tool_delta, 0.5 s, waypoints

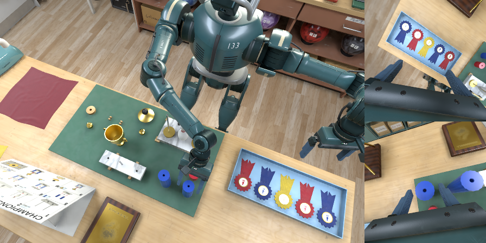R 30 838 153, -23 82 -53, -92 1 40, 66. L 456 689 223, -2 98 -21, -100 -1 7, 110. Base. Camera 984, 1 90 45, 100 -1 0

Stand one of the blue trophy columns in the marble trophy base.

R495500519500501499500 L500500500 B500500500
